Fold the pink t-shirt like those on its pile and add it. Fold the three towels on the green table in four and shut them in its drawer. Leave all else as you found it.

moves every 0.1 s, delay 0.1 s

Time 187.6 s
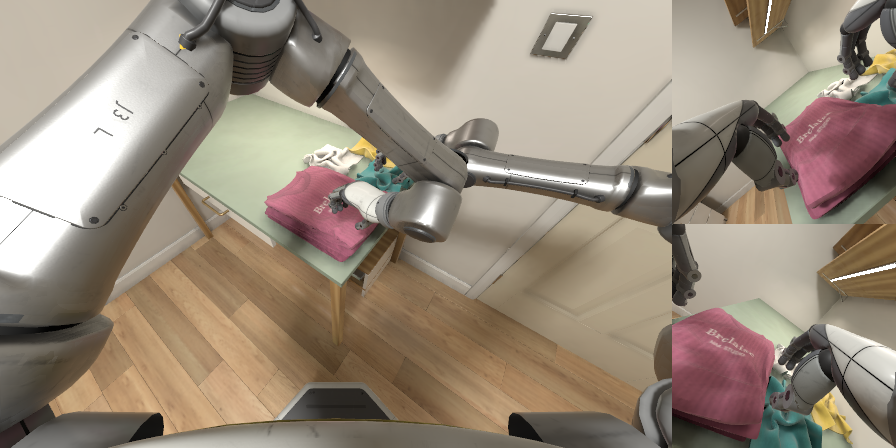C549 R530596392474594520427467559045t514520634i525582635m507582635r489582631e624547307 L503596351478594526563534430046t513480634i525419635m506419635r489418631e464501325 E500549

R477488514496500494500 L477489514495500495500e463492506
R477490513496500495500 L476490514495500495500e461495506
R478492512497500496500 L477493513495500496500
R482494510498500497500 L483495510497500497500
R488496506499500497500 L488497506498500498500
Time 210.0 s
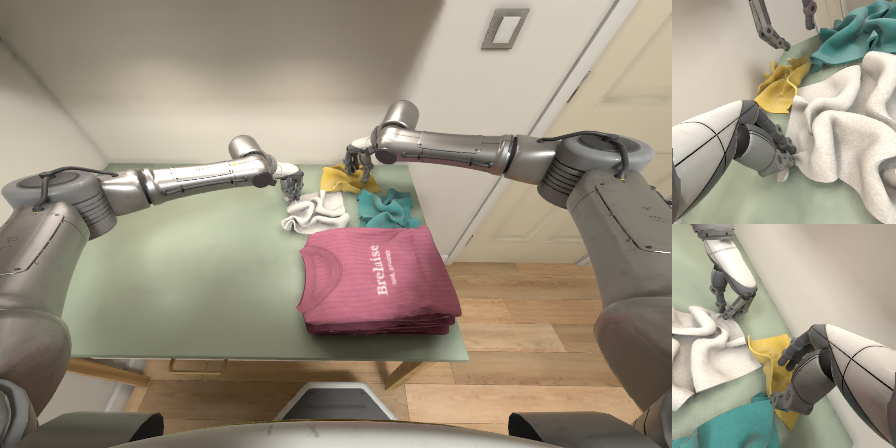C549 R511611405500600500436500577042t514522634i525579635m507580635r489580631e595551328 L459630402500600500429500430000t517461635i526446636m509445636r489448632e384561319 E500549

R488506499501497500500 L494493499t505461481
R488506498500497500500 L492495499t505461481
R488506499 L491496499t505461481
R488506499500498500500 L489497499t505461481
R488506499 L487497499t505461481
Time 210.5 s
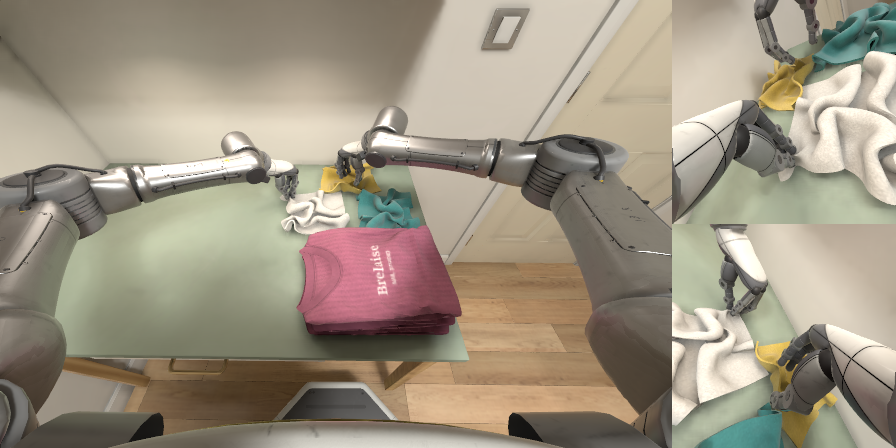C549 R504614405500600500432500574042t514522634i525579635m507580635r489580631e590553330 L455627402500600500429500430000t517461635i526446636m509445637r489448632e382560317 E500549

R489505499501498500500 L485498499t505461481
R489504499 L484498499t505461481
R491503498500498500500 L484499498t505461481
R493503499 L485499499t505461481
R494502499 L488499499t505461481
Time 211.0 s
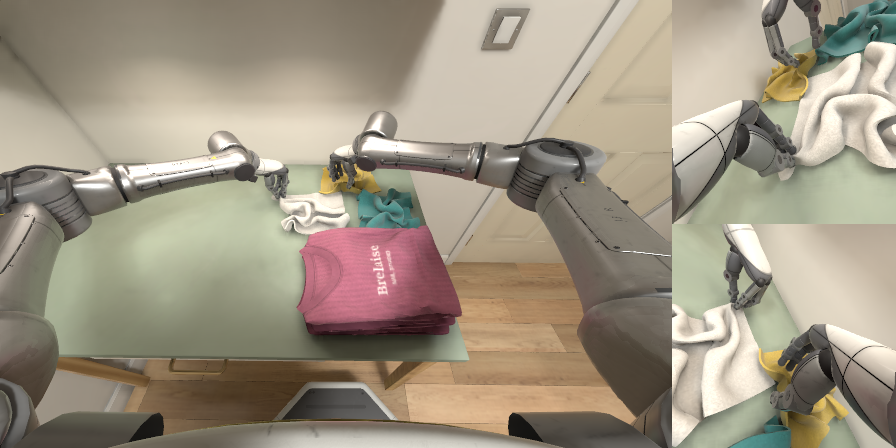C549 R499617405500600500430500572042t514522634i525579635m507580635r489580631e585555331 L447627402500600500429500430000t517461635i526446636m509445637r489448632e378558314 E500549

R496501499 L492498499t505461481
L495498499t505461481
R500499499 Lt505461481
Lt505461481
L501499499t505461481
